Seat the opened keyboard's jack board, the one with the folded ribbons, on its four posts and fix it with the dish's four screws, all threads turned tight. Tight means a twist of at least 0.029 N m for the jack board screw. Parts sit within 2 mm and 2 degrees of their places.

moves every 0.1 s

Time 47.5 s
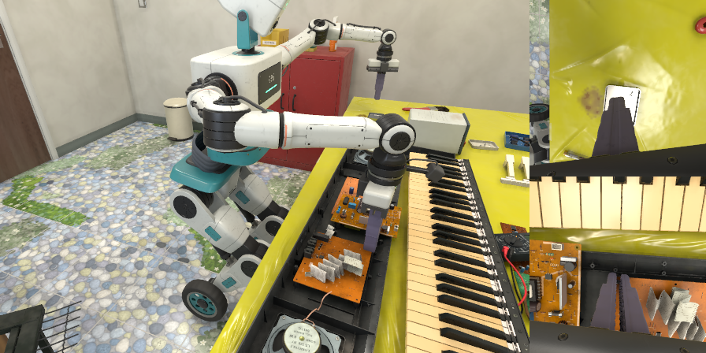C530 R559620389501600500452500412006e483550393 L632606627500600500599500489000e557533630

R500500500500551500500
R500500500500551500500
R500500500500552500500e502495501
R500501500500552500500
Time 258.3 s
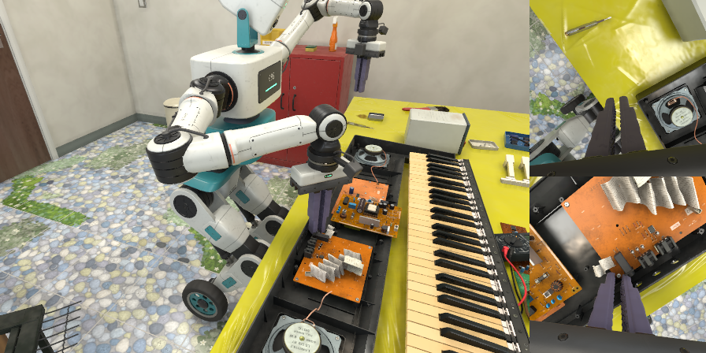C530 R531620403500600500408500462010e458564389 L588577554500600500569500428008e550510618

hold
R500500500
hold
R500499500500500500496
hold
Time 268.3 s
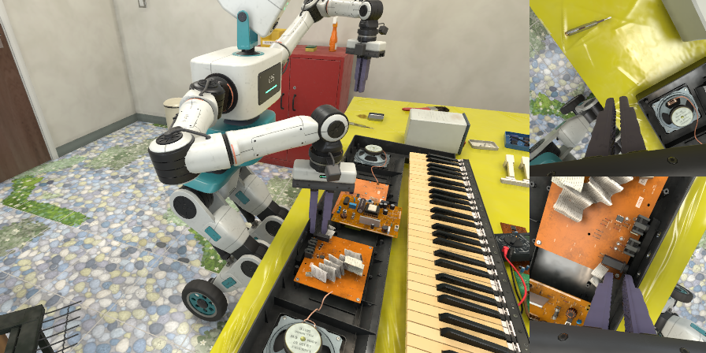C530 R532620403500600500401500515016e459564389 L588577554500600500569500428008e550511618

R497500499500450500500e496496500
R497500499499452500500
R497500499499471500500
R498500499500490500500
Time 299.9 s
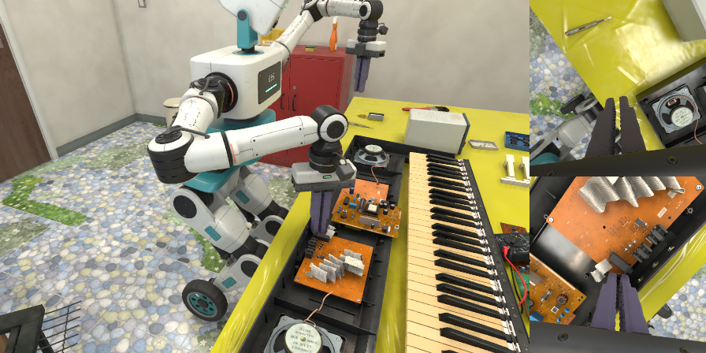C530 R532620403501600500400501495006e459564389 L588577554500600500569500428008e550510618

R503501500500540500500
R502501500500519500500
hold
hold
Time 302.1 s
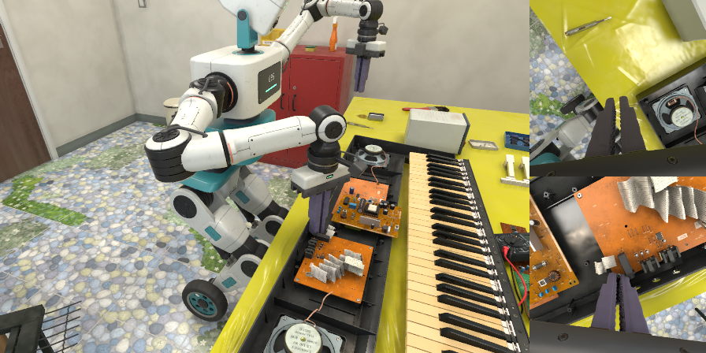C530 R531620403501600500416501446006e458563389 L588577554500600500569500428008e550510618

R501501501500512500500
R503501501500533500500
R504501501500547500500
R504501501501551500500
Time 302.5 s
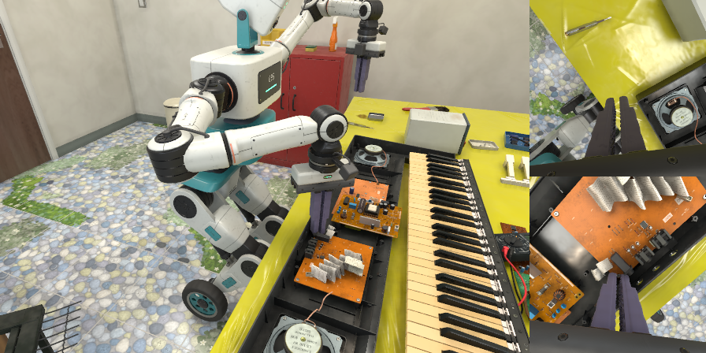C530 R532620403500600500403500476006e459564389 L588577554500600500569500428008e550510618

R503501501501540500500
R502501501500519500500
hold
R500501501
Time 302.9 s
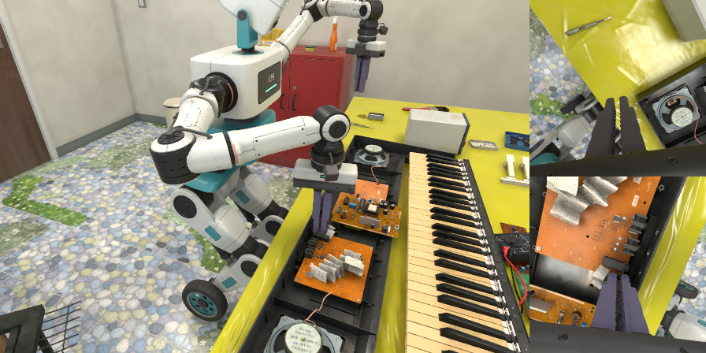C530 R533620403500600500403500523006e460564389 L588577554500600500569500428008e550510618

hold
R500501501501499500510
R500500501501499500504
R500499501
R500499501500500500500
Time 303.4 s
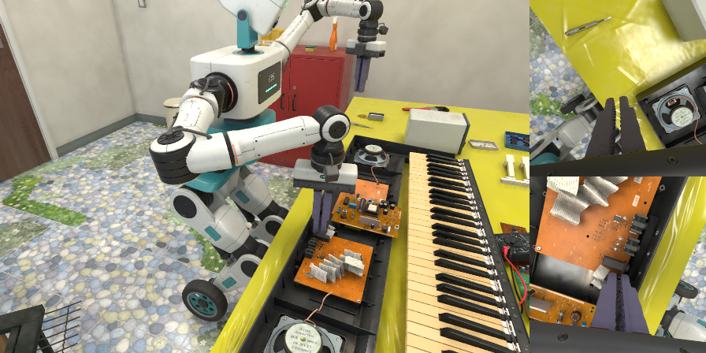C530 R533620403500600500402500522006e460564389 L588577554500600500569500428008e550510618

R500499500500488500500
R499499499500467499500
R497500499500453499500
R496500498500449500500
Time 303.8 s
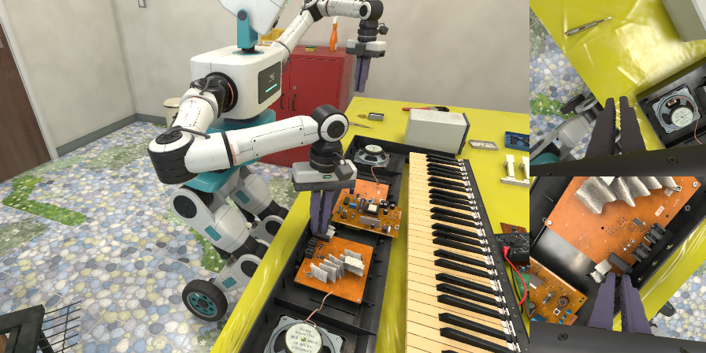C530 R532620403501600500402501480009e459564389 L588577554500600500569500428008e550510618

R497501499499461500500
R499502499500482500500
R500501500500495500500
hold
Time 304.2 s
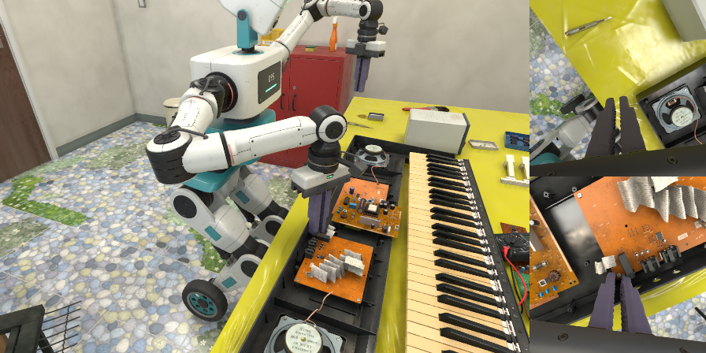C530 R531620403500600500416500446009e458564389 L588577554500600500569500428008e550510618

hold
R500501500500501500491
hold
hold
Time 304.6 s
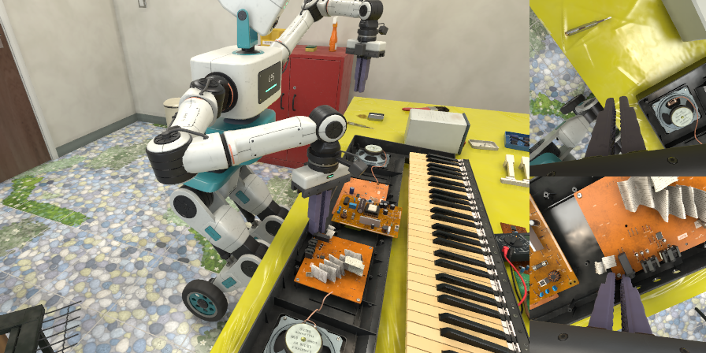C530 R531620403500600500416500446006e458564389 L588577554500600500569500428008e550510618

hold
hold
hold
R501501500500512500500
R503501501501533500500e500497499
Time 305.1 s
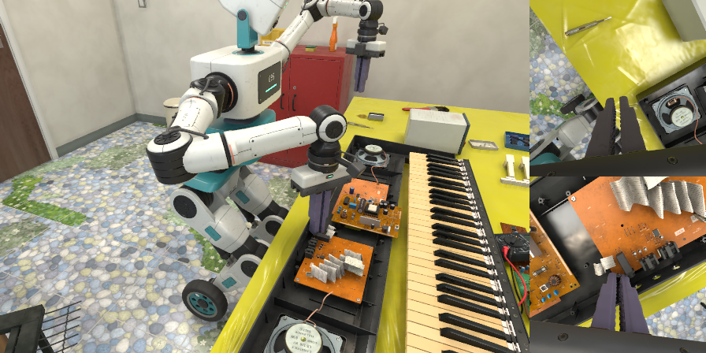C530 R531620403500600500409500459006e458564389 L588577554500600500569500428008e550510618

R504501501501547500500
R504501501500551500500
R503501501500540500500
R502501500500519500500
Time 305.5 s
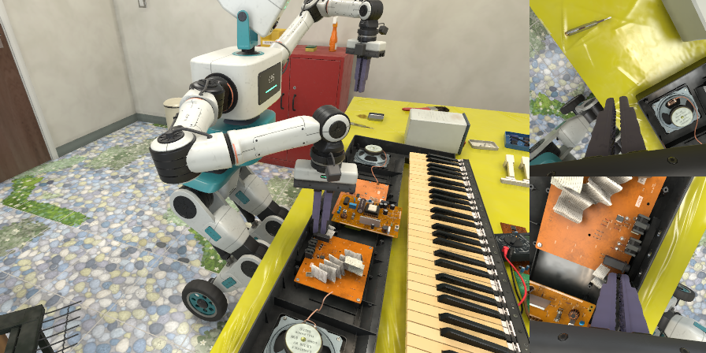C530 R533620403500600500402500518006e460564389 L588577554500600500569500428008e550511618

hold
R500501501
hold
R500501501501500499510
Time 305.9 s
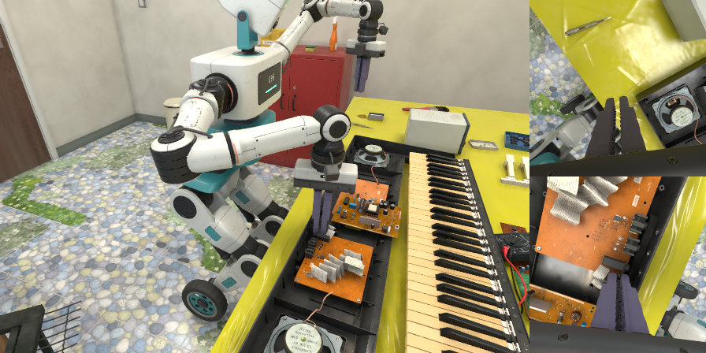C530 R533620403500600500402500522006e460564389 L588577554500600500569500428008e550511618

R500500501501500499504
R500499501
hold
R499499501500488500500
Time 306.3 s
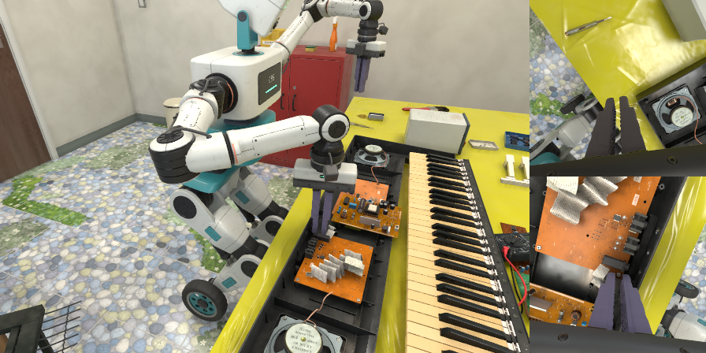C530 R533620403501600500402501520010e459564389 L588577554500600500569500428008e550511618

R497500500500467500500
R496500499500453500500
R496500498500449500500
R497501498499461500500
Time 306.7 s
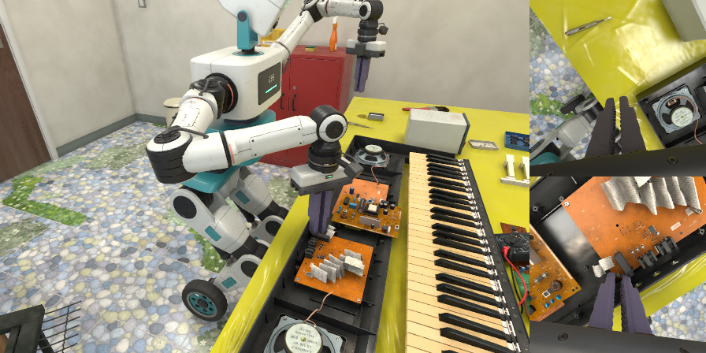C530 R531620403500600500411500454010e458564389 L588577554500600500569500428008e550511618

R499502499500482500500
R500502500500495500500
hold
hold
hold
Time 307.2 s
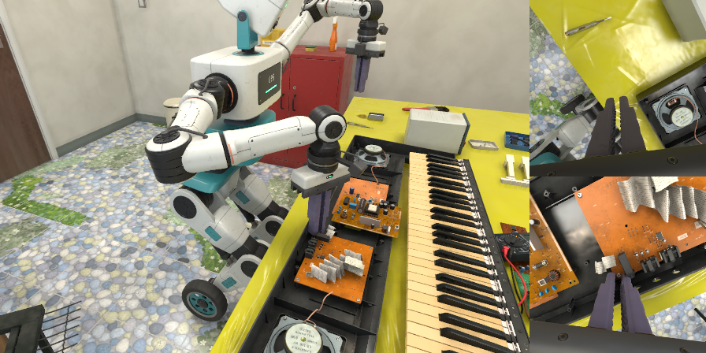C530 R531620403500600500416500446010e458564389 L588577554500600500569500428008e550511618

R500502500500501500490
hold
hold
hold
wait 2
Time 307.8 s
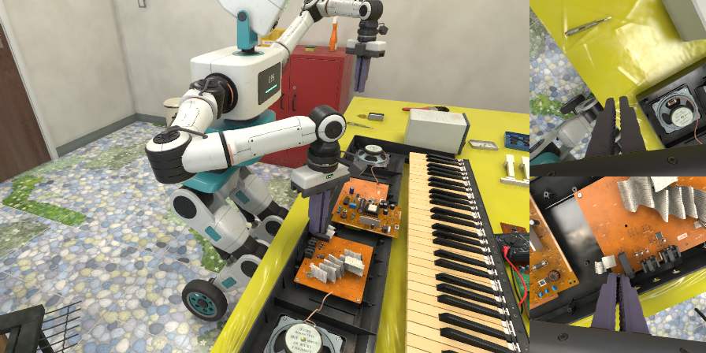C530 R531620403500600500416500446006e458564389 L588577554500600500569500428008e550511618

R501502500501512500500
R503501501501533500500
R504501501500547500500
R504501501500552500500e504498500
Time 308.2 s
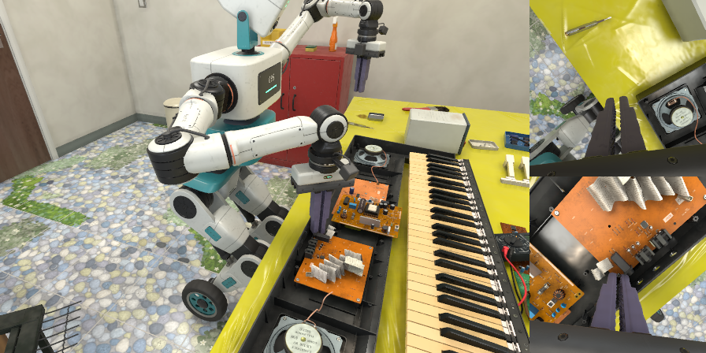C530 R532620403500600500403500476006e459564389 L588577554500600500569500428008e550511618

R504501500500541500500
R502501500500519500500
hold
hold
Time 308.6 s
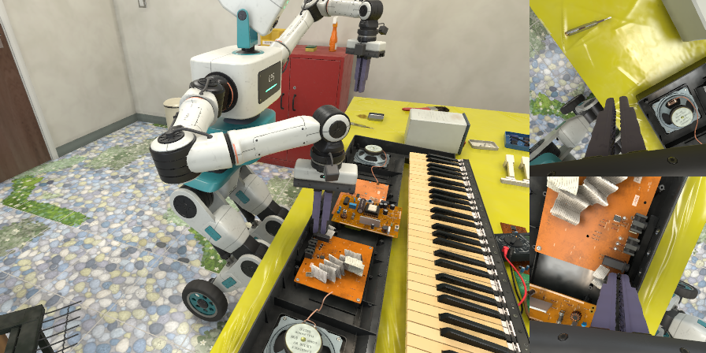C530 R533620403500600500402500522006e460564389 L588577554500600500569500428008e550510618

R500500501501500500510
R500500501501500500504
R500499500
R500499500500496499500
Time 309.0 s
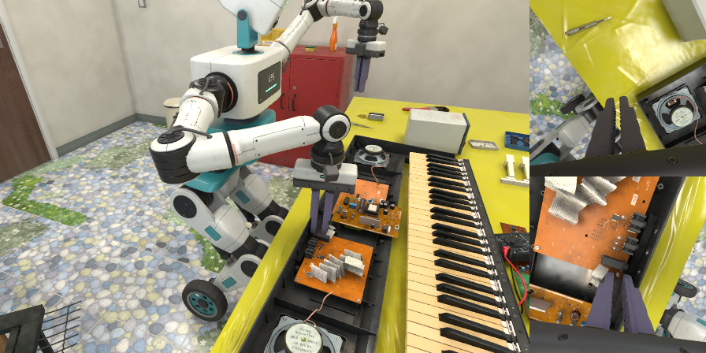C530 R533620403500600501403500522014e460564389 L588577554500600500569500428008e550510618

R499500499500478499500
R497500499499458500500
R496500499499450500500
R496501499500453500500
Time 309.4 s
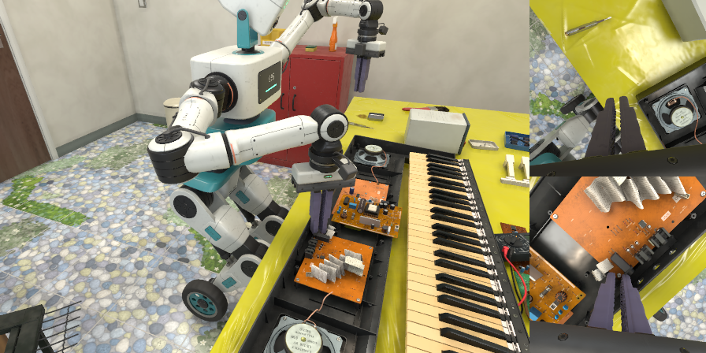C530 R532620403501600500404500470009e458564389 L588577554500600500569500428008e550510618

R498501499500471500500
R500502499500490500500
R500502500500498500500
hold
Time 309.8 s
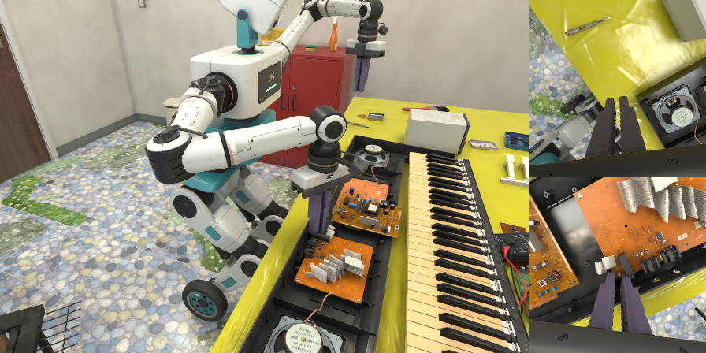C530 R531620403500600500416500446010e458564389 L588577554500600500569500428008e550510618

hold
R500502500500501500491
hold
hold
hold
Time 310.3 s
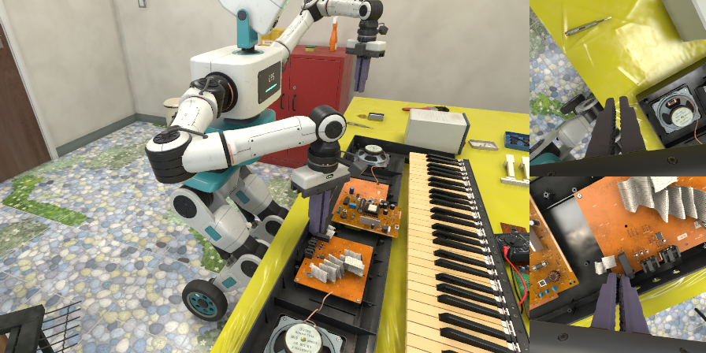C530 R531620402500600500416500446006e458564389 L588577554500600500569500428008e550510618

hold
hold
R501502500501512500500
R503502501501533500500
R504502502500547500500
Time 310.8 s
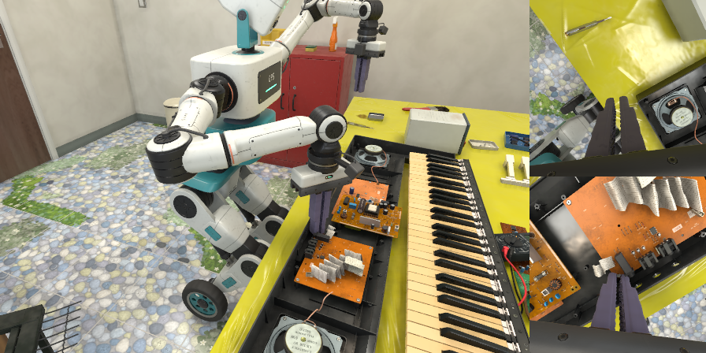C530 R532620403500600500406501467006e458564389 L588577554500600500569500428008e550510618

R504502501500552500500e505499500
R503501501501541500500e503498500
R502501501501520500500
hold
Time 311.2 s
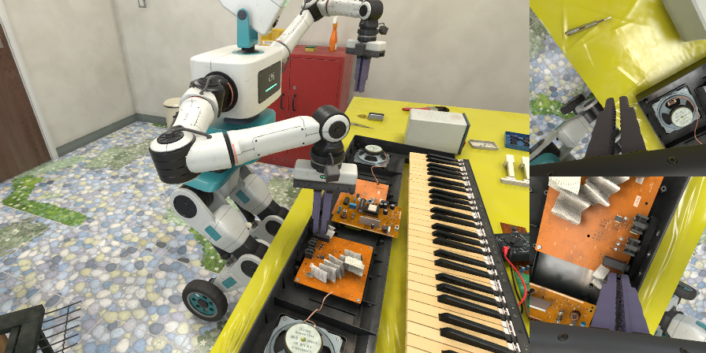C530 R533620403500600500402500521006e460564389 L588577554500600500569500428008e550510618

hold
R500500501500500500510
R500500501500500500504
hold
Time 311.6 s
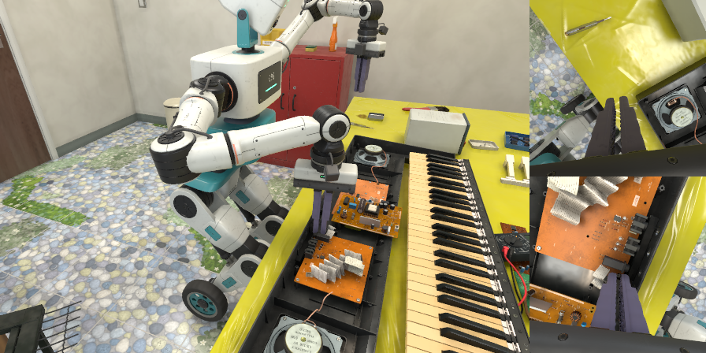C530 R533620403500600500402500522006e460564389 L588577554500600500569500428008e550510618

R500499501501497500500
R500499500500478499500
R498500499500459499500
R496500498500451500500
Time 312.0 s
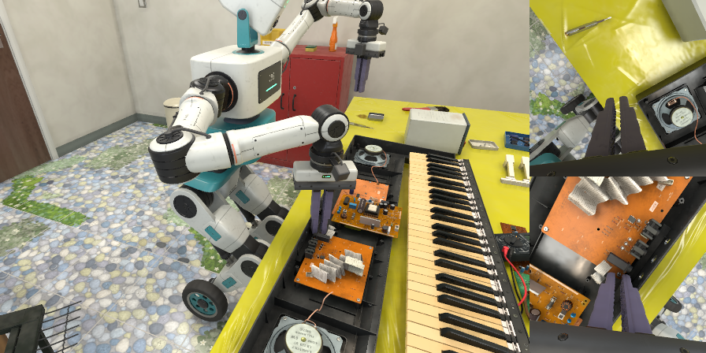C530 R532620403501600500401501490010e459564389 L588577554500600500569500428008e550510618

R496500498500452500500
R498501499500470500500
R499502500
R500502500500499500500
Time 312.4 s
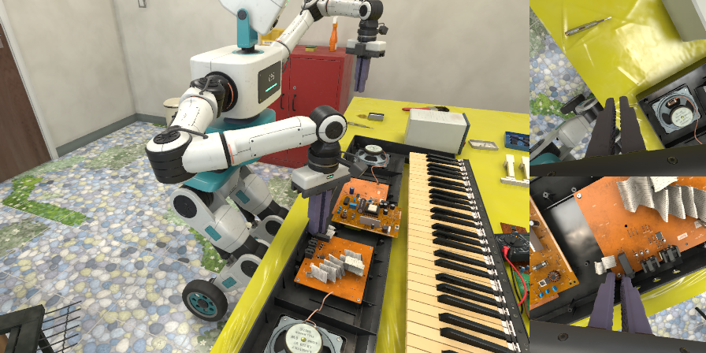C530 R531620403500600500415500447010e458564389 L588577554500600500569500428008e550510618

hold
hold
R500502500500500500490
hold
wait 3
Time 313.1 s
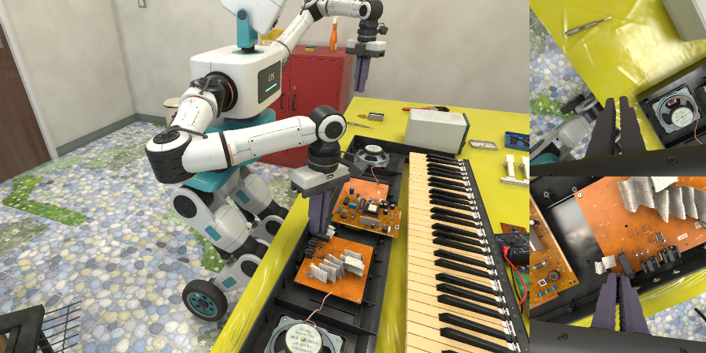C530 R531620402500600500416500446006e458564389 L588577554500600500569500428008e550510618

hold
R501502500500512500500
R503502501500533500500
R504502502501548500500
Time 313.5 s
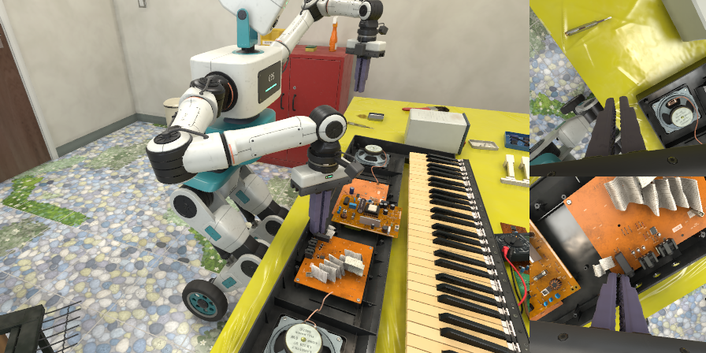C530 R531620403501600500409500458006e458564389 L588577554500600500569500428008e550510618

R504502501501552500500e502498499
R503502501500540500500
R502502501500520500500
hold
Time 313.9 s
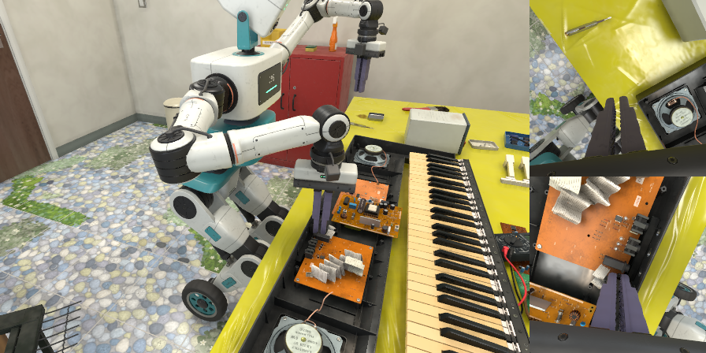C530 R533620403500600499402500521006e460564389 L588577554500600500569500428008e550511618

hold
hold
R500501501501500500510
R500500501501500500504
hold
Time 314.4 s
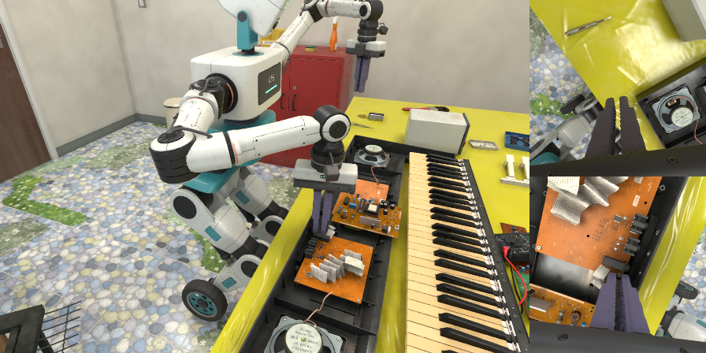C530 R533620403500600500402500522007e460564389 L588577554500600500569500428008e550511618

R501500500500497499500
R500500500500479499500
R498500500500459500500
R496500499500450500500
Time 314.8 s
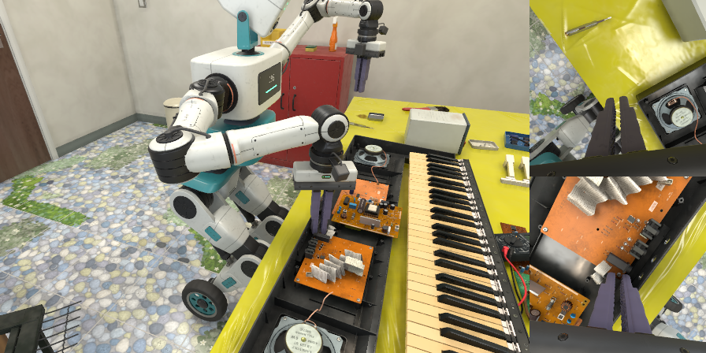C530 R532620403500600500401500489009e459564389 L588577554500600500569500428008e550511618

R496500498500453500500
R498501499500471500500
R500502500500490500500
R500502500
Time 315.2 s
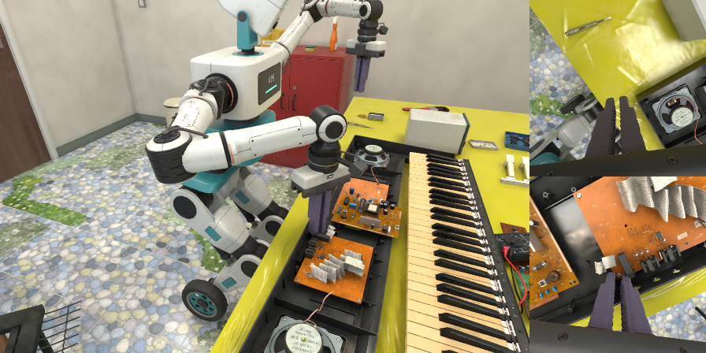C530 R531620403500600500415500447010e458564389 L588577554500600500569500428008e550511618

hold
R500502500500500500500
hold
R500502500500500500490
hold
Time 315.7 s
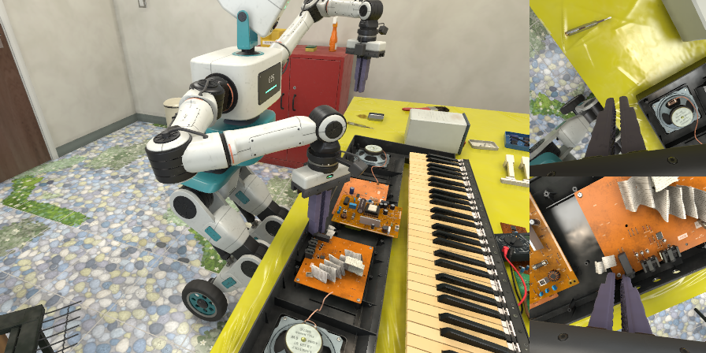C530 R531620403500600500416500446009e458564389 L588577554500600500569500428008e550511618

hold
hold
R501502500501505500500
R502502501501523500500
